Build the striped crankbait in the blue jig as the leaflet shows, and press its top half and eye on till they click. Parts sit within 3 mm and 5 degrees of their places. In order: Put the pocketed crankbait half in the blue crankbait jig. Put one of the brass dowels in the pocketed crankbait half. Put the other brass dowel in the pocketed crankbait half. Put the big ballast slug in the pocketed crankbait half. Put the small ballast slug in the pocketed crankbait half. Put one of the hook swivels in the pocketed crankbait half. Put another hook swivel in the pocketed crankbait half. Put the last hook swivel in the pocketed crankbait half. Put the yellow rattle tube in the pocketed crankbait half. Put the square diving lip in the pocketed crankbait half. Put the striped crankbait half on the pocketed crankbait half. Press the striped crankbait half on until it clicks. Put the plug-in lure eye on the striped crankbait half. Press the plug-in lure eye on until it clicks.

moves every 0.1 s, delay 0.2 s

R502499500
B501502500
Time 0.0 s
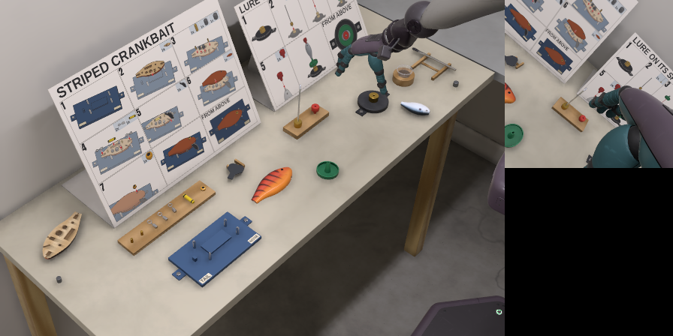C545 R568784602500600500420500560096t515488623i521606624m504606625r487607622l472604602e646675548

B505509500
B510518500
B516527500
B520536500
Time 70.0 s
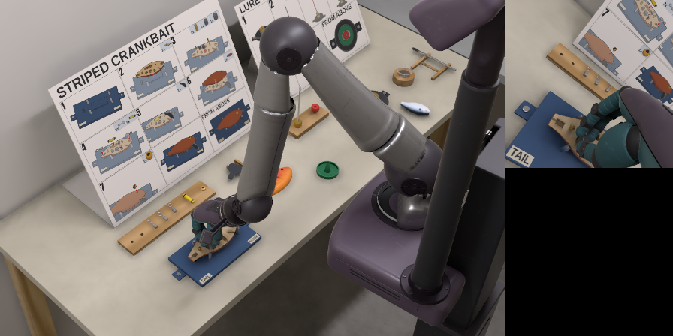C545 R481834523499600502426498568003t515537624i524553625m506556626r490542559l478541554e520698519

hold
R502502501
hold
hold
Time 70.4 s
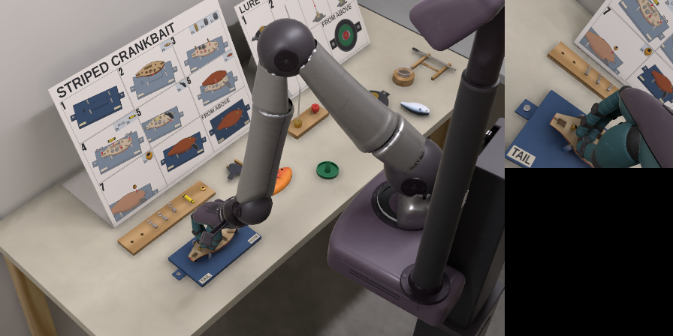C545 R481836523499600502426498568003t515537624i524553625m506556626r490542559l478541554e519699519

R501500500
Rt500503498i500499500
Rl500499500
Rt500503499r500500501l500499501
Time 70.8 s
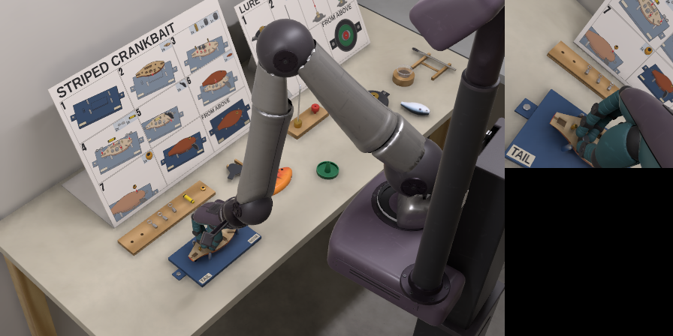C545 R481836523499600502426498568003t515537624i524553625m506556626r490542559l478541554e519699520

hold
Rt500503500m500498499
Rt500501500i499500500m500499500r500500499
Rt500499500i500501500m500501500l500500499
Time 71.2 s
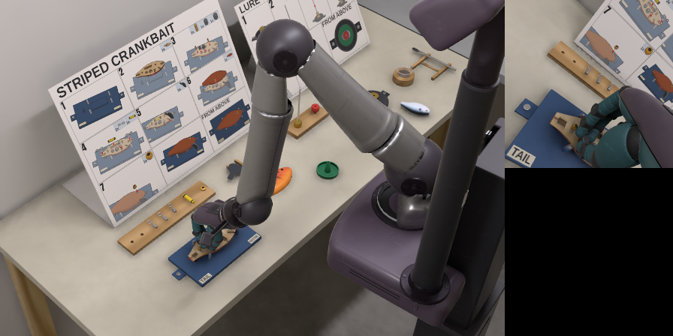C545 R481836523499600502426498568003t515537624i524553625m506556626r490542560l478540555e519699520

Rt500496500i500503500m500503500
Rt500495500i501505500m500505500
hold
Rt500500499i500503500m500503500
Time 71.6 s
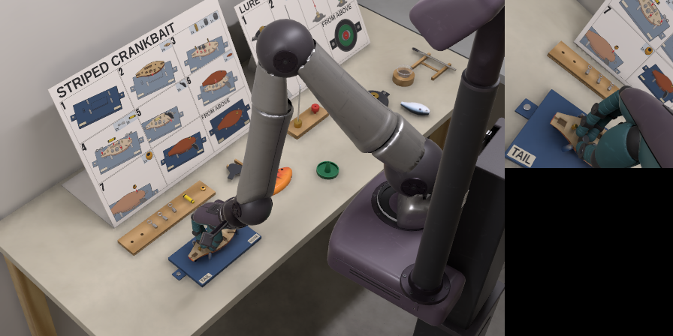C545 R481836523499600502426498568007t515534624i524555625m506558626r490542559l478540554e519699520

Rm500502500
hold
Ri500503500m500502500r500500502l500500501
Rt500499501m500501500
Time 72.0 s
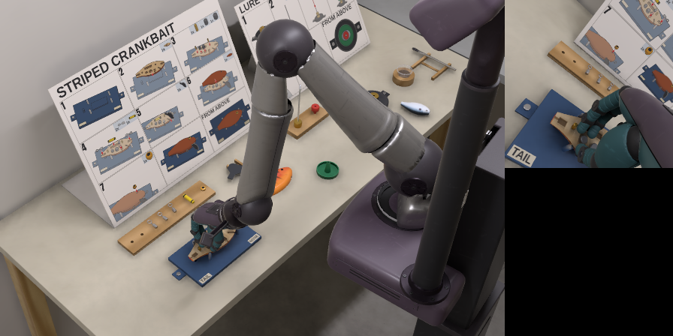C545 R481836523499600502426498568012t515533623i524559625m506562626r490542559l478540554e519699520

R501497500r500500501
R502494500i500501500r500499501l501500502
R502490500i500501500r500500502
R502487500t500499500r500500502
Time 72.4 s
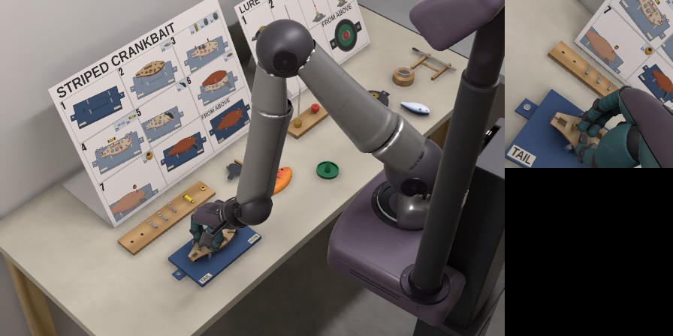C545 R481836523499600502426498568015t515532624i524562625m506563626r490542561l478540555e519699519

R501486500r500500502l500500502
R501487501r500500502
Rr500500502l500500502
hold
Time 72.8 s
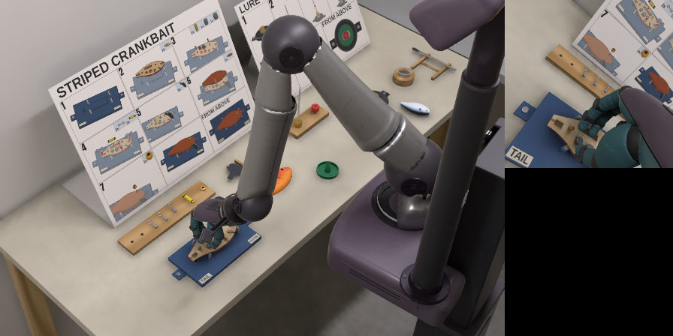C545 R481832523499600502426498568016t514532624i524562625m506563626r490541563l478540557e523695519

R501498500r500499501
Rr500499501l501499501
hold
hold
hold
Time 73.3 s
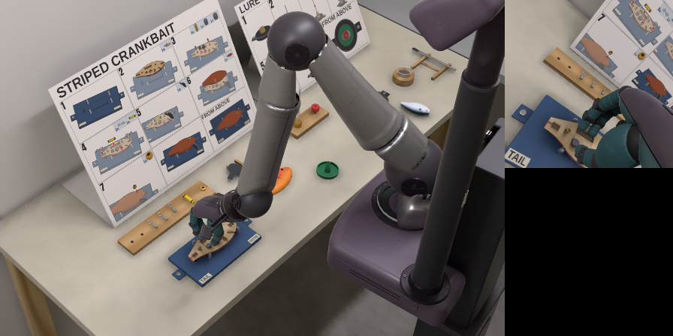C545 R481831523499600502426498568016t514531624i524562625m506563626r490540566l479539560e524695518

Rt500495501i499507502m500497497
R502499500t500482503i498521503m499485485
Rt500468501i495533501m499480467
Rt501464498i493534497m500486457
Rt501473496i494522495m501496467
Ri496510497
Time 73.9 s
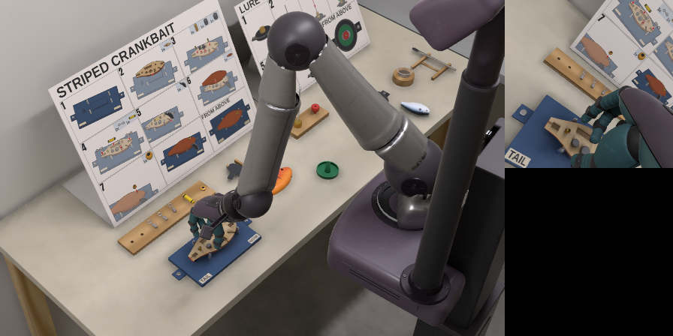C545 R481830523499600502426498568044t514508627i521590628m505544600r490540566l479539560e524694518

Rm501501495
hold
Rm500500499
R501499501500499500500t500511502i500495502
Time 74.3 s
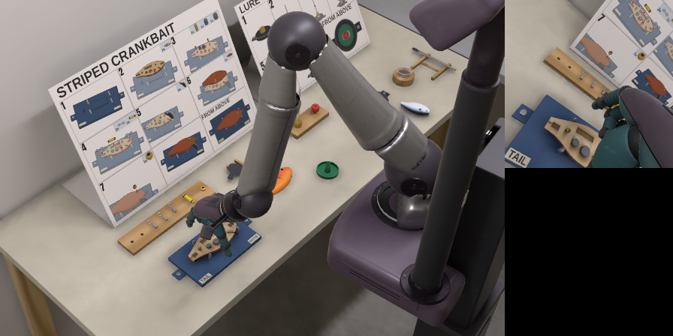C545 R481830523499600502426498568072t515487623i515606624m506544575r490540566l479539560e524694518

R499495502500495500500t500517501i500489502
R497492505500490500500t500515498i500489501
R490491511500482500500t500511493i500488496
R483492518499474500500t500511486i499489491
R476494525499467500500t500510485i500486483
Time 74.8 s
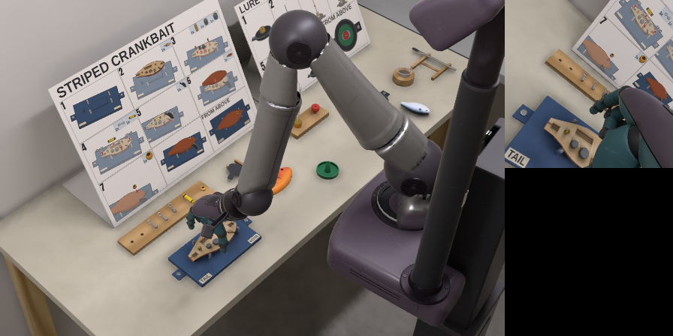C545 R481829524499600502422498563049t515505623i516594625m506543574r490540566l479539560e526693520

R473496529499463499500t501511489i501489486
R472498531499460499500t501512495i501490492
R471499532499459499500t501510498i501491498
R471499534499458500500t501510500i501488500
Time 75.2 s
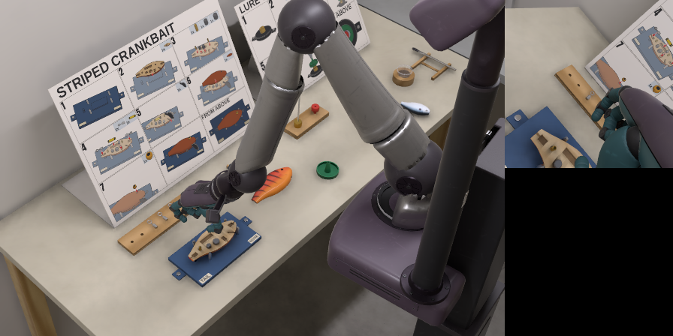C545 R473828531500600501405499532027t516518607i516576608m506543574r490540566l479539560e530694535

R471500535500459500500t501506500i501495500
R470501536500459501500i501495500
R470503535500459501500t499493499i500497499
R471507534500460501500t499495499i500495499m500500497r500500498l500500498e521571568
